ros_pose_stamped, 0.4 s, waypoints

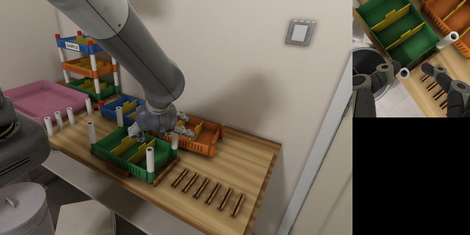R 408 -202 1014, 34 38 -86, 78 -63 4, 38, tips 0 -32 176, 30 124 158, 0 29 178, -30 124 158. Camera -60 -571 1422, 74 45 -50, 53 -85 3
pose: {position: {x: 0.4079, y: -0.2019, z: 1.0141}, orientation: {x: -0.868, y: -0.421, z: -0.245, w: 0.098}}
gripper: {position: 0.0376}
thumb: {thumb_x: 0.0000, thumb_y: -0.0317, thumb_z: 0.1758}
index: {index_x: 0.0303, index_y: 0.1239, index_z: 0.1578}
middle: {middle_x: 0.0000, middle_y: 0.0292, middle_z: 0.1781}
ring: {ring_x: -0.0303, ring_y: 0.1241, ring_z: 0.1576}

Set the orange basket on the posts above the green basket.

pose: {position: {x: 0.4850, y: -0.1940, z: 1.0296}, orientation: {x: -0.833, y: -0.517, z: -0.177, w: 0.091}}
gripper: {position: 0.0380}
thumb: {thumb_x: 0.0000, thumb_y: -0.0319, thumb_z: 0.1758}
index: {index_x: 0.0303, index_y: 0.1245, index_z: 0.1576}
middle: {middle_x: 0.0000, middle_y: 0.0294, middle_z: 0.1781}
ring: {ring_x: -0.0303, ring_y: 0.1250, ring_z: 0.1567}
